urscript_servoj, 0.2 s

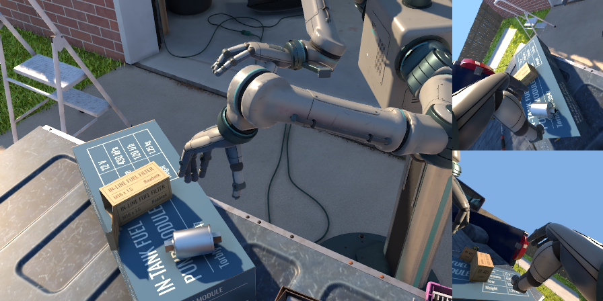R joints 135 -1 70 110 8 98 -78, 505 188 355, 75 27 -60, 63 -5 77, 77, tips 15 2 122, 21 94 121, 4 94 123, -12 94 120, -28 94 103. L joints 125 70 75 73 79 99 100, 563 445 322, 8 25 -97, -66 74 14, 77, tips 15 -2 122, 21 -93 122, 4 -94 123, -12 -94 120, -28 -94 102. Torso joints 781. Camera 571 1088 948, -3 -76 -65, -99 9 -5
servoj([2.3568, -0.0110, 1.2135, 1.9222, 0.1315, 1.7024, -1.3669]) # right
rq_move(45) # right
set_thumb([0.015, 0.002, 0.122]) # right
set_index([0.021, 0.094, 0.121]) # right
set_middle([0.004, 0.094, 0.123]) # right
set_ring([-0.012, 0.094, 0.120]) # right
set_little([-0.028, 0.094, 0.103]) # right
servoj([2.1846, 1.2226, 1.3166, 1.2751, 1.3715, 1.7364, 1.7489]) # left
rq_move(44) # left
set_thumb([0.015, -0.002, 0.122]) # left
set_index([0.021, -0.093, 0.122]) # left
set_middle([0.004, -0.094, 0.123]) # left
set_ring([-0.012, -0.094, 0.120]) # left
set_little([-0.028, -0.094, 0.102]) # left
set_torso([0.781])

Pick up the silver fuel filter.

servoj([2.3576, -0.0086, 1.2142, 1.9247, 0.1322, 1.7016, -1.3675]) # right
rq_move(44) # right
set_ring([-0.012, 0.095, 0.120]) # right
servoj([2.1367, 1.1519, 1.2978, 1.1650, 1.4287, 1.7479, 1.5422]) # left
rq_move(43) # left
set_thumb([0.015, -0.001, 0.122]) # left
set_index([0.021, -0.094, 0.122]) # left
set_ring([-0.013, -0.094, 0.120]) # left
set_little([-0.028, -0.094, 0.103]) # left
